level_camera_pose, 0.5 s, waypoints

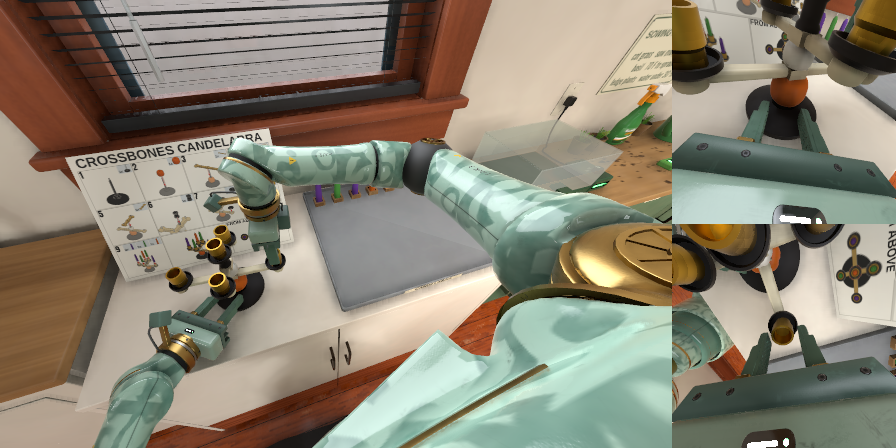R -134 430 315, -2 100 -1, -19 1 98, 38. L -244 524 251, 27 30 91, 96 0 -29, 41. Base. Head -37 48. Camera 551, 0 74 67, 100 0 0
R467607329498600499481501598038 L439631313527530591596500471041 B500500500 E500500

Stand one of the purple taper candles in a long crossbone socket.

R470604333496600497442500581038 L439633313527532591596500471040
